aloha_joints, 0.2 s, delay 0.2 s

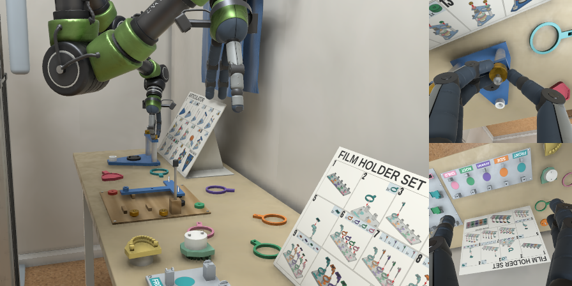R joints 38 -4 135 -35 -105 -137, 301 -469 393, 0 1 -100, 14 99 1, 126, tips 0 -75 146, 12 74 147, -12 74 147. L joints 47 32 38 12 -106 18, 422 556 119, 2 2 -100, -42 -91 -3, 17, tips 0 16 145, 12 -18 146, -12 -17 146. Torso joints 831. Base. Camera 17 -1170 481, 35 91 -22, 94 -35 3
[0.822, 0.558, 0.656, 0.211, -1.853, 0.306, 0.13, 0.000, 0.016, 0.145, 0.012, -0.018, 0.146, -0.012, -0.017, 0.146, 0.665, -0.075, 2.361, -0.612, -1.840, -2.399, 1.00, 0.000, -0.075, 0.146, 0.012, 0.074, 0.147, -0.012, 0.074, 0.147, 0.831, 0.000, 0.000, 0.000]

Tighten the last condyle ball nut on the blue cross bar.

[0.712, 0.534, 0.695, -0.345, -1.815, -0.537, 0.02, 0.000, 0.009, 0.143, 0.012, -0.011, 0.144, -0.012, -0.012, 0.145, 0.665, -0.075, 2.362, -0.612, -1.841, -2.400, 1.00, 0.000, -0.075, 0.146, 0.012, 0.074, 0.147, -0.012, 0.074, 0.147, 0.831, 0.000, 0.000, 0.000]
